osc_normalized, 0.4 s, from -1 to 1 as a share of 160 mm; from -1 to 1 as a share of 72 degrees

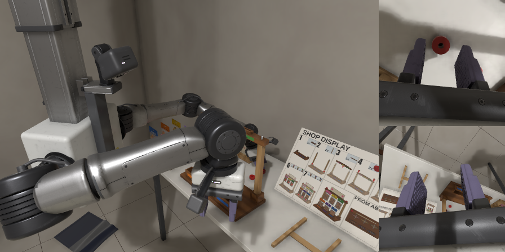R 559 -300 409, 0 0 -100, -100 1 0, 48. L 653 420 51, 42 -6 -91, -15 -99 0, 42. Camera 625 -714 801, -25 86 -44, 97 26 -4

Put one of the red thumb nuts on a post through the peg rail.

[0.000, 0.000, 0.000, 0.000, 0.000, 0.000, -0.03, 0.063, -0.007, -0.142, 0.000, -0.003, 0.000, 0.10]
